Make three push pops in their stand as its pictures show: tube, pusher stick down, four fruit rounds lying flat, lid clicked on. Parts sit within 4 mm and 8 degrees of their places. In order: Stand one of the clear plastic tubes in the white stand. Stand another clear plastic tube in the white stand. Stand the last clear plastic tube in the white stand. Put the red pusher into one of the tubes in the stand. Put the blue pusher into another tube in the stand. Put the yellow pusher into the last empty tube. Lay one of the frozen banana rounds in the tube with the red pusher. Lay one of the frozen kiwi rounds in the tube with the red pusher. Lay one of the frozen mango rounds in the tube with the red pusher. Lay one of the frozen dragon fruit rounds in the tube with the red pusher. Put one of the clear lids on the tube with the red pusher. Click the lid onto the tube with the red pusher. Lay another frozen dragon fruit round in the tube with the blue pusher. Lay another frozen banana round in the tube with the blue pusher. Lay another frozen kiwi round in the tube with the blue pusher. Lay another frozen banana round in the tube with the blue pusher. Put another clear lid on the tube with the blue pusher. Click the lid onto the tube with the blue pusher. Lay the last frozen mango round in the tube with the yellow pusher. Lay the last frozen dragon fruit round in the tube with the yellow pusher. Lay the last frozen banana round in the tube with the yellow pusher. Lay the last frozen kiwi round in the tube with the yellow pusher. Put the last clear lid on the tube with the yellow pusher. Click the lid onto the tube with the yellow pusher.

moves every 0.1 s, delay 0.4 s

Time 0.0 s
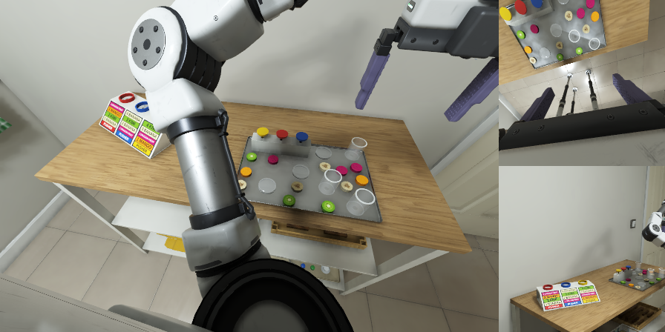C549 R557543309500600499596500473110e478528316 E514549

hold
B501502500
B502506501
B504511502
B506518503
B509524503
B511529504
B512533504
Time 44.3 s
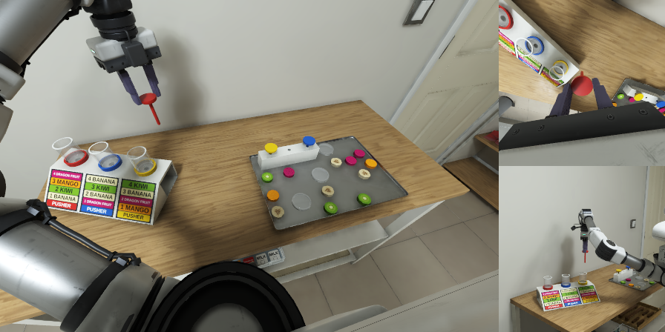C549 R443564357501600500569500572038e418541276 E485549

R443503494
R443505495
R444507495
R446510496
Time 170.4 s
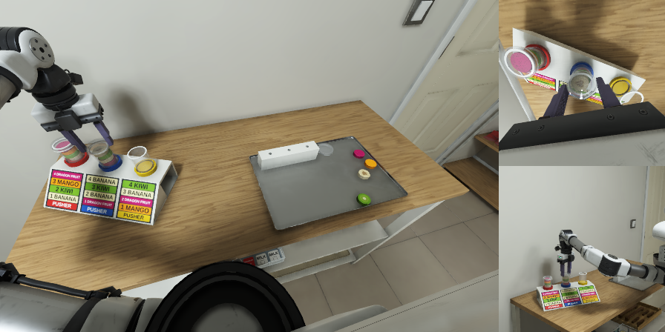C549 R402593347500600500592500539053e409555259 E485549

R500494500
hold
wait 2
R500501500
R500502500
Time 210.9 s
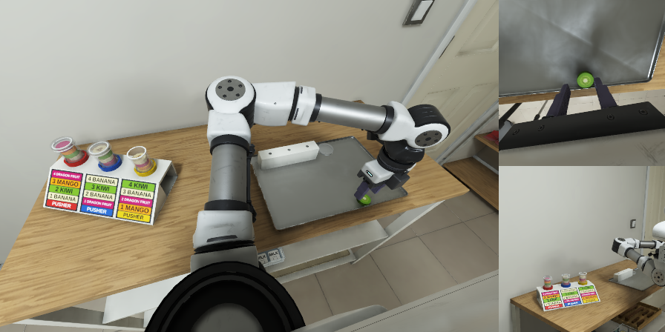C549 R584620321500600500594500534046e493555333 E485549

R500501500500500500497
R500505500
R500509500
R499511500
R500510500
R500505500500500500497
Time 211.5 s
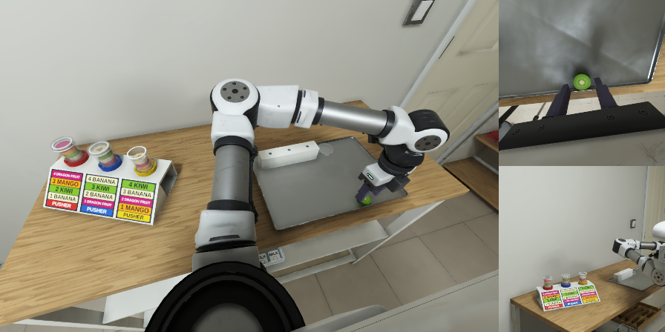C549 R585622321500600500594500534046e495556334 E485549

hold
R500500500500500500497
hold
R500500500500500500497
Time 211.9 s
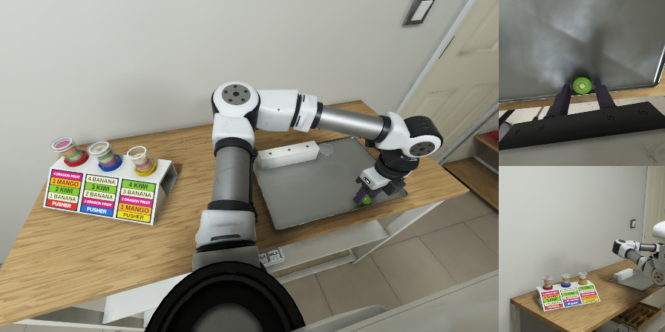C549 R585626321500600500594500534043e495558334 E485549

hold
R500500500500500500497
hold
R500500500500500500497
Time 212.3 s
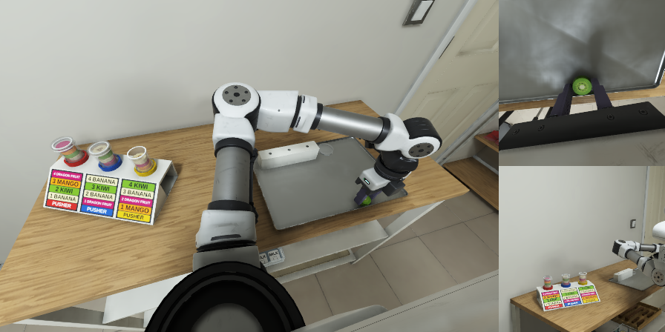C549 R585626321500600500594500534037e495558334 E485549

R500498500
R500490500
R498480500
R487471501
R473467502
R460470504
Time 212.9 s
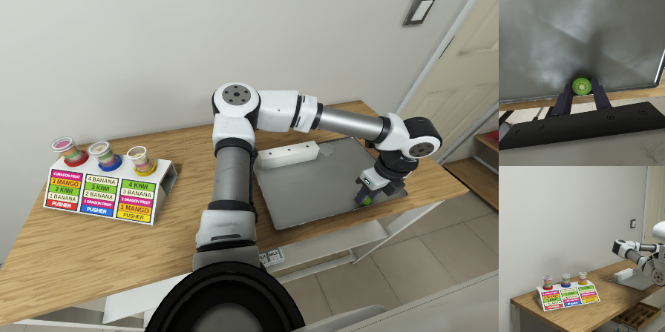C549 R585626321500600500594500534035e495558334 E485549

R452475505
R448480506
R447482505499500501500
R447484505
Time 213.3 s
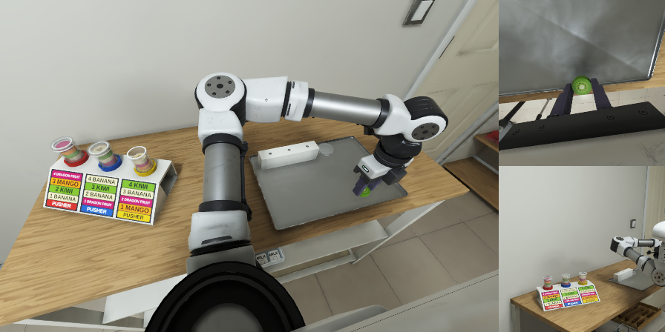C549 R578613322500600500594499534035e489553333 E485549

R446485505
R446486505
R446486506
R446487506
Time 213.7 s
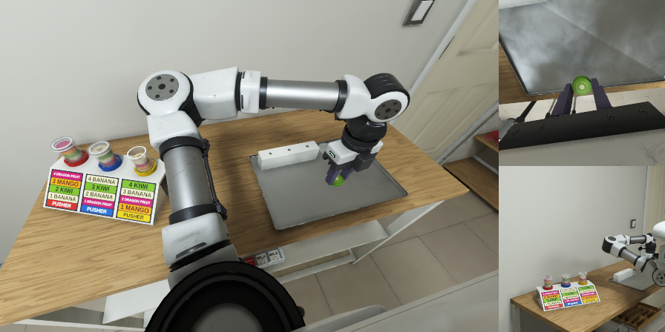C549 R559606325501600500594499534035e468549327 E485549

R446488506
R446488505
R446488505e464505463
R446489505e467494456
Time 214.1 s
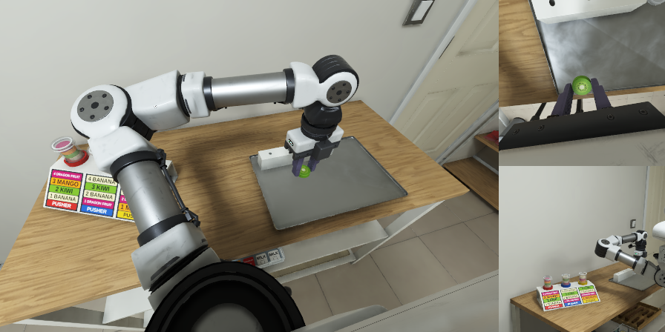C549 R537599328501600500594500534035e446551317 E485549

R445490506e471494455
R445490506e475492454
R446490506e480492456
R445490505500500501500e483498460
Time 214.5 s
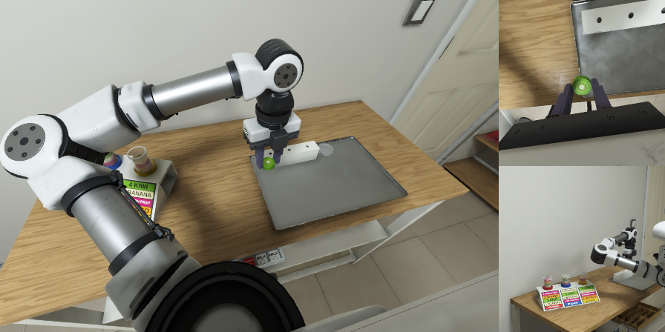C549 R514594330501600500594499534035e429554302 E485549

R445491505e486497461
R445492506e490493462
R445492506e492497468
R445494505e493503474
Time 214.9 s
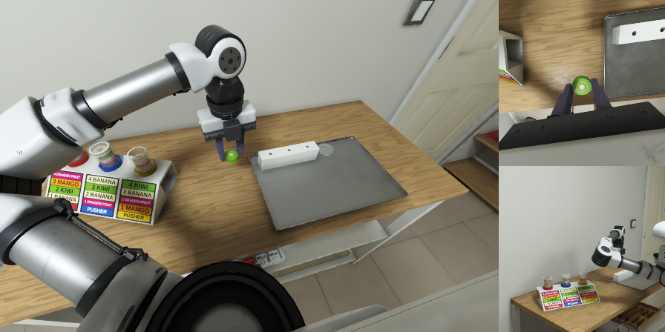C549 R488590334501600500594499534035e418551283 E485549

R445495506e496494473
R445496506e498493476
R445497505e498499483
R447501505
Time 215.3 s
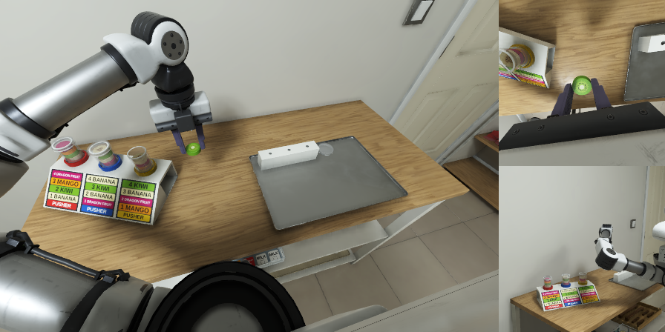C549 R468586337500600500594500533035e412550268 E485549

R452504505
R465509504
R479511502
R490508501
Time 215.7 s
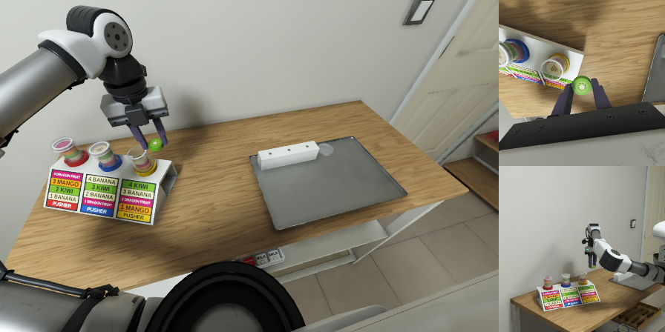C549 R442585340501600500594499533035e411550259 E485549

hold
hold
hold
hold
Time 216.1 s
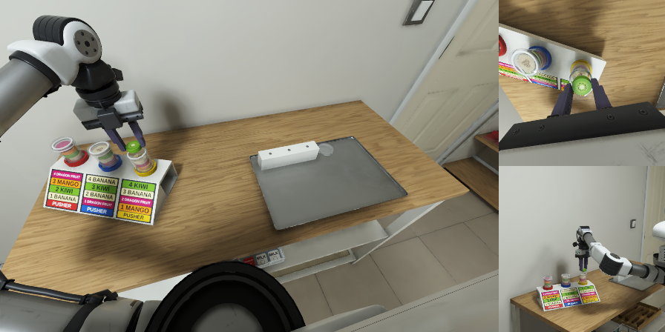C549 R429589342500600500594500534035e409553256 E485549

R501505501e501497499
R501509501e501495497
R500510500e501495496
R500508500500500500511e502493498
R500505500
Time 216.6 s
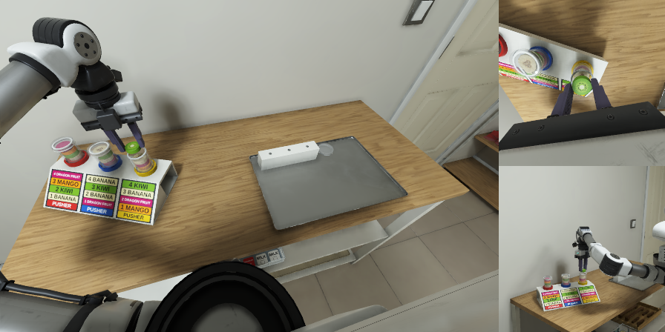C549 R429589342500600500594500534035e409554256 E485549

hold
hold
hold
hold
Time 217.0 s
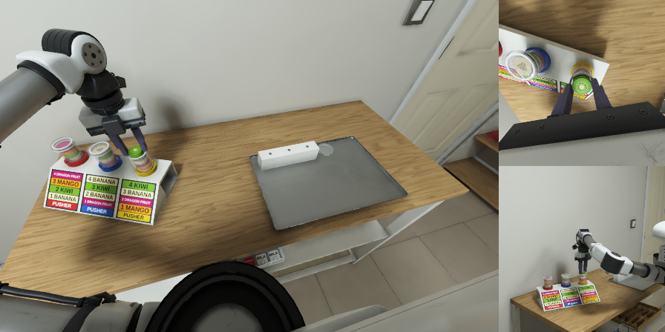C549 R429593342500600500594500533035e409552255 E485549

hold
hold
R502490501
R507480502500500500518
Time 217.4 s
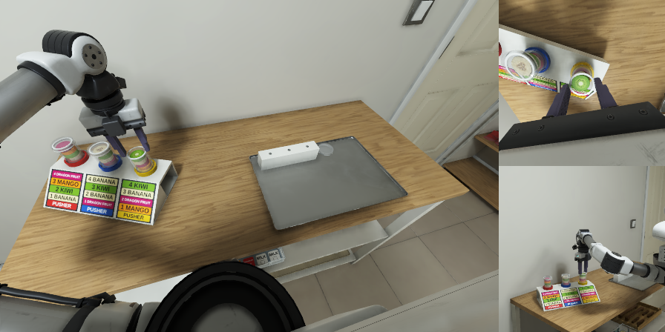C549 R429593342500600500594500533046e409551254 E485549

R523478506500498500500
R541483510500496500500
R553490514500495500500
R556495515500495500500
R556499514500495500500e513485530
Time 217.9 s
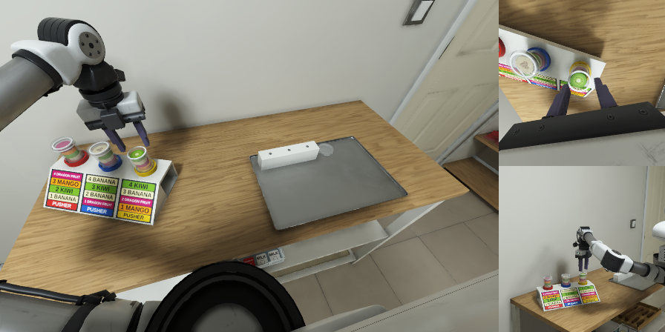C549 R431588342500600500594500534046e410549255 E485549

R556501515500495500500e514488532
R557503514500495500500e512501539
R557504515500495499500e514504541
R556505515500495499500
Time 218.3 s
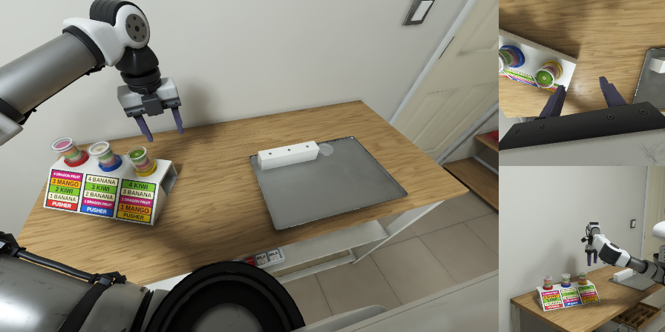C549 R450584347500600500592500540064e414544265 E485549

R556505515500495499500e521501541
R556506515501495500500e522508544
R556508515501494500500e526506542
R556508514500494499500e530499538
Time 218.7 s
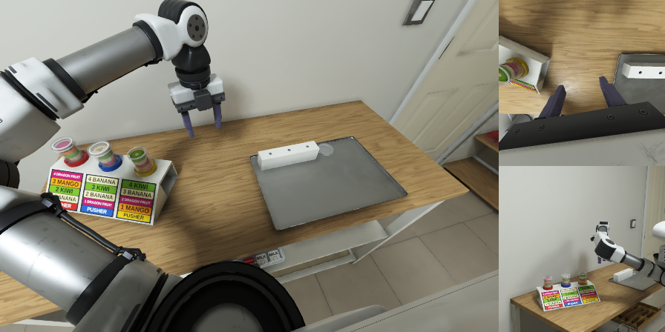C549 R474585352500600500589501546064e420542280 E485549

R556507514500495499500e533498536
R556509515501495499500e535510540
R556511515501495500500e537514539
R555511514500495500500
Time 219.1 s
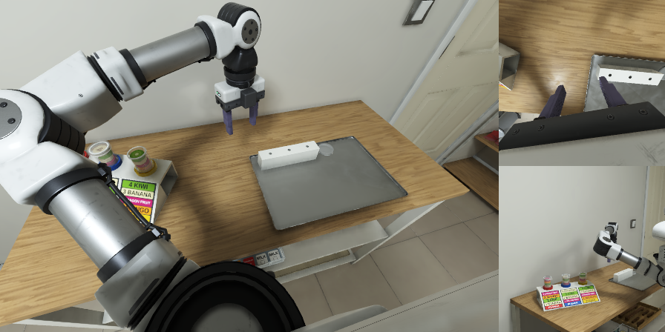C549 R501588358499600500584501554064e431542298 E485549

R555511514500495499500
R555513514501495499500
R554515515501495500500
R554516514500495500500
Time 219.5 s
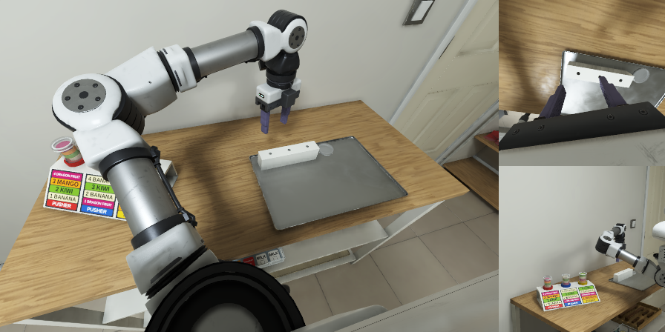C549 R524592363499600500580501560064e446545314 E485549

R554518514500494499500
R552522514501494499500
R548527513501495499500
R536535510501497500500
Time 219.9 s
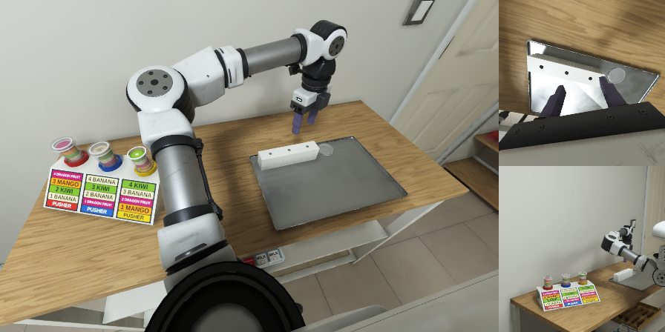C549 R547598369499600499575501566064e465547325 E485549

R523541507500498500500
R510537504
R503527502
R499515501501500499500
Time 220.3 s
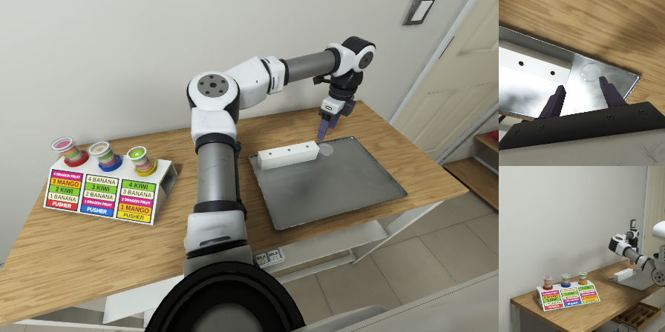C549 R568608373500600500569500572064e485552332 E485549

hold
hold
hold
R500505500500500500495
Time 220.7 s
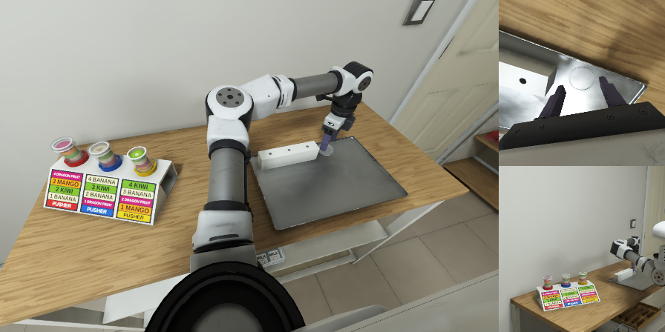C549 R573622375500600499569501573064e491560334 E485549

R500511500
R500513500
R500511500
R500506500500500500495
R500503500
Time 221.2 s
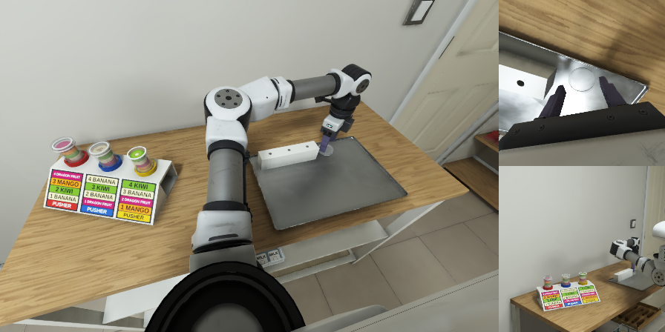C549 R572623375500600500569500573064e490561335 E485549

R500501500500500500495
hold
hold
hold
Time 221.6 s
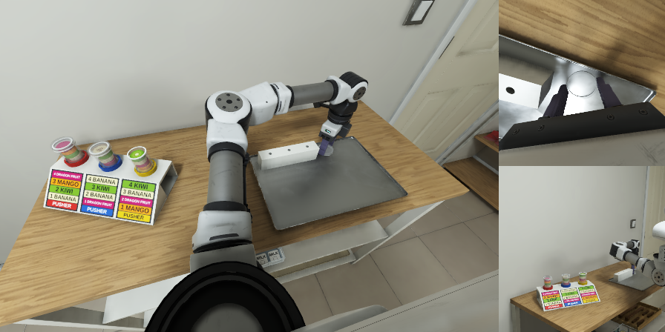C549 R573627375500600500569500573054e490563335 E485549

R500489500
R499477499
R495462498
R488454497
R475455493
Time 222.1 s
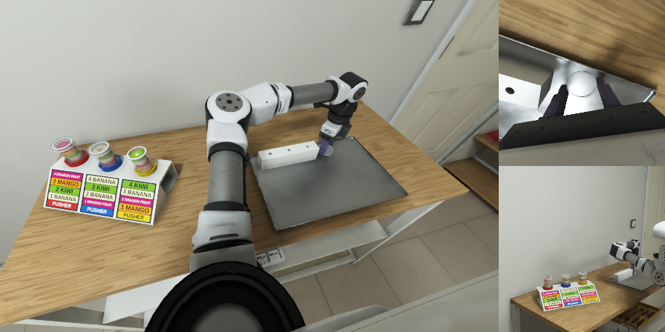C549 R573627375500600500569500573053e490563335 E485549

R461462490
R452470487
R449475486
R447479486
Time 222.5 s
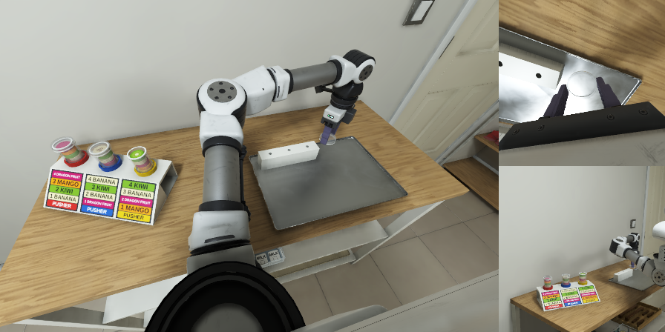C549 R569611374500600500569500573053e488556333 E485549

R446482486
R445484486
R445486486
R445488486
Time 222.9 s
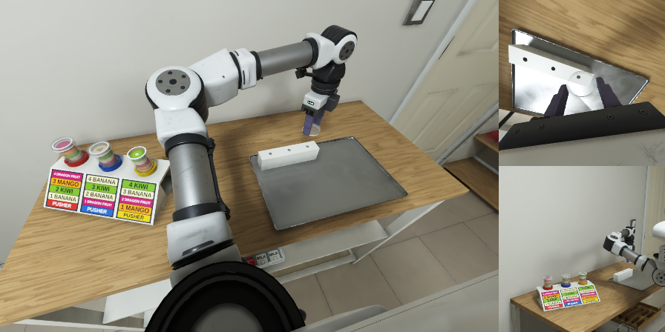C549 R549598369501600501569499573053e471548328 E485549

R444489485499500501500e460495467
R444490485
R444490485
R444492486
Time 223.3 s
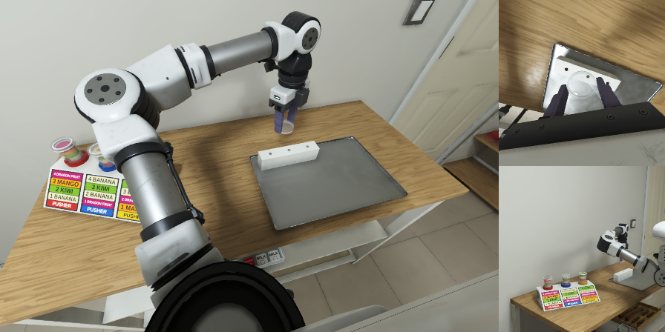C549 R526592364501600500569499573053e451545317 E485549

R444493486
R444494485
R444494485
R443495485
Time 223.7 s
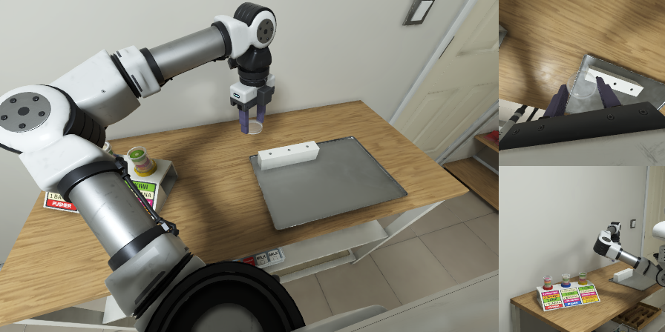C549 R505588359500600500569500573053e435544303 E485549

R443496486
R443497486
R443499485e486504463
R443501485e491493459
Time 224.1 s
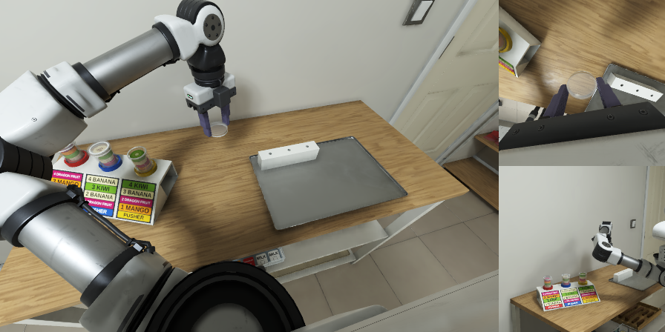C549 R479585353501600500569500573053e422547288 E485549

R444502485e493494462
R446505486e493502469
R451510487e492511475
R464513491e494510482
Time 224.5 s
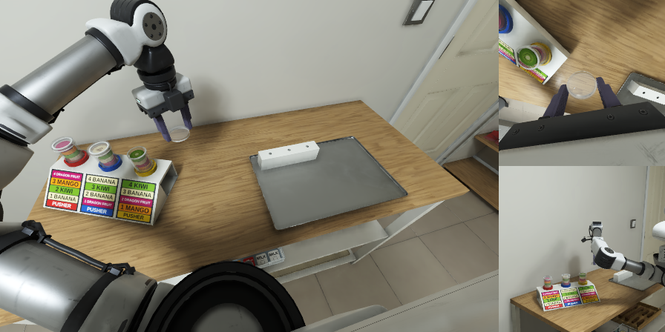C549 R455584347501600500569500573053e414550272 E485549

R478513495500500501500e498502488
R490509498e500498492
hold
hold
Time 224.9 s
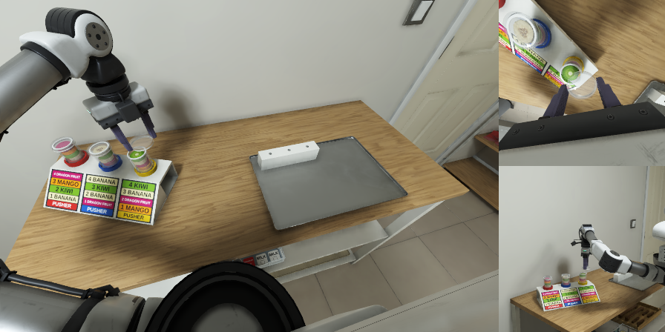C549 R433587342501600500569499573053e410551258 E485549

hold
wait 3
R501500500
hold
hold
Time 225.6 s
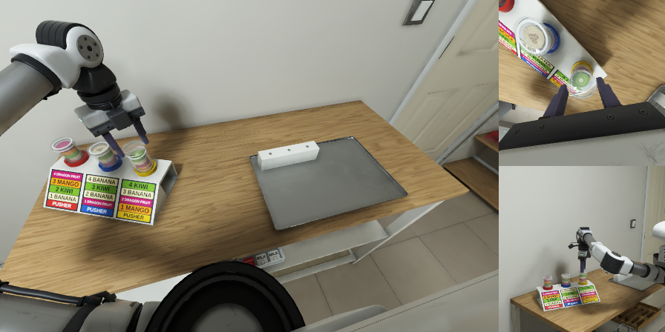C549 R429590342500600500569500573053e409551255 E485549

hold
R500503500
R499506501
R499507501
R500505500
R500504499
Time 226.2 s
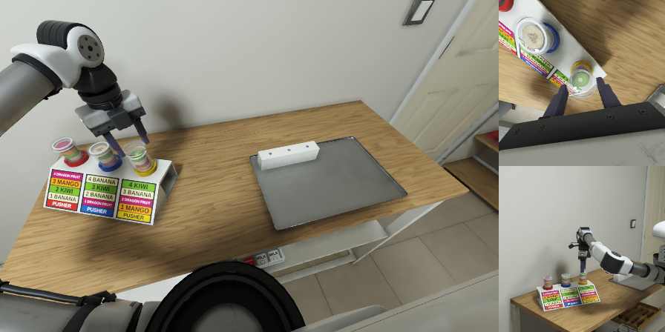C549 R430590342500600500569500573053e410551255 E485549

R500504500
hold
hold
hold
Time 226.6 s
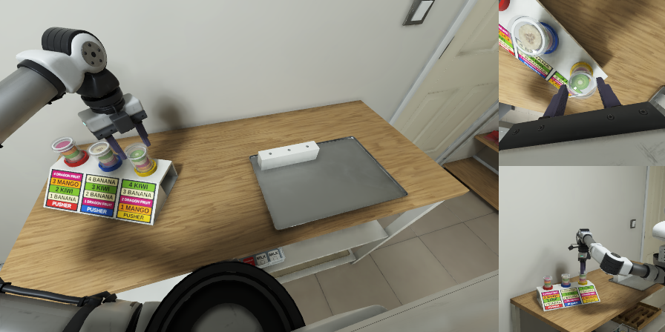C549 R429592342500600500569500573053e409553255 E485549

R500498500
R500495500
R500494500
R500497500
hold
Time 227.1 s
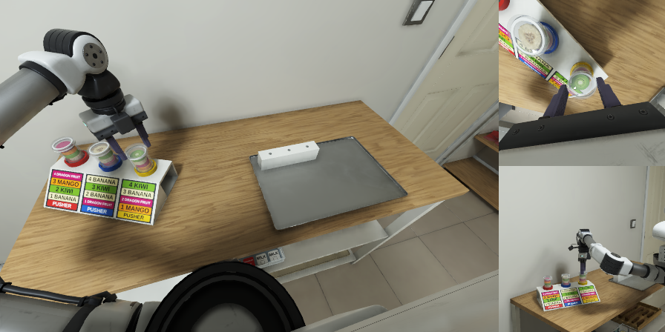C549 R429593342500600500569500573053e409553255 E485549

hold
hold
R500501500
R500502500
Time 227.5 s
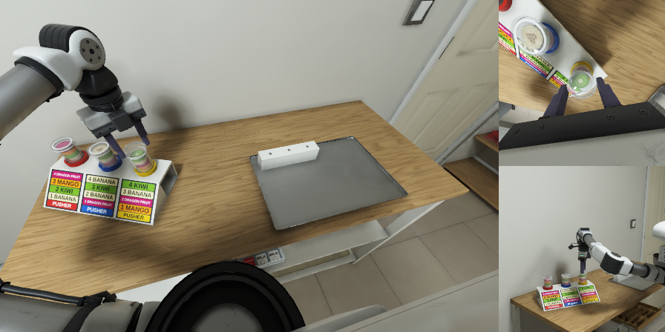C549 R429591342500600500569500573053e409552255 E485549

R500503500
R499504500
R499504500
R500504500
hold
R500501500
